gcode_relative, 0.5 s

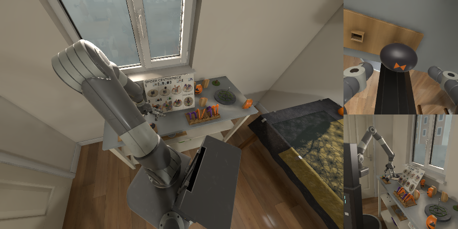R 339 -260 101, -26 7 -96, -51 -86 8, 85, tips 0 -55 175, 30 125 157, 0 53 178, -30 122 159. Base. Head -63 53. Camera -26 90 830, 27 -54 -80, -89 -45 0

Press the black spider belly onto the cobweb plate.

G91 G1 X-1.0 Y0.9 Z-4.1 A0.0 B0.0 C0.0 S85.8
